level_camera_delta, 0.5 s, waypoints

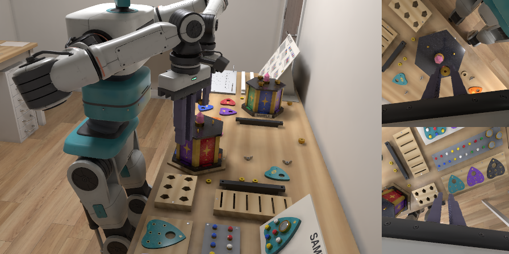R -3 396 713, 0 100 0, -62 0 -79, 16. L 54 461 1097, 0 100 1, -72 -1 70, 24. Base. Camera 683, 2 46 89, 100 -4 0

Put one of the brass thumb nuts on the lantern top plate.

R500500500500500500500 L487517419499490500490 B500500500
